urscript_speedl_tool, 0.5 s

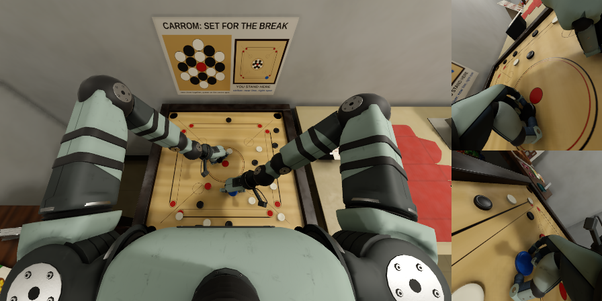R 29 686 165, 0 100 0, -100 0 1, 28, tips 12 12 90, 13 67 91, 5 37 62, -8 34 55. L -29 686 310, 0 100 0, -86 0 -50, 14, tips 14 -20 90, 15 -58 91, 6 -37 55, -8 -35 49. Base. Head 0 62. Camera 683, 0 88 47, 100 0 0

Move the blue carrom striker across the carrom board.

speedl(in_tool([-0.001, 0.000, 0.001, 0.01, 0.00, 0.00]), a=5) # right
rq_move(191) # right
set_thumb([0.000, 0.008, 0.000]) # right
set_index([0.001, -0.011, 0.001]) # right
set_middle([0.000, 0.000, 0.000]) # right
set_ring([0.000, 0.000, 0.000]) # right
speedl(in_tool([-0.002, 0.000, -0.001, 0.02, 0.01, 0.00]), a=5) # left
rq_move(207) # left
set_thumb([0.000, 0.007, 0.002]) # left
set_index([-0.001, -0.010, 0.001]) # left
set_middle([0.000, 0.001, -0.001]) # left
set_ring([0.000, 0.000, -0.002]) # left
set_base([0.000, 0.000, 0.000])
set_head([0.00, 0.00])
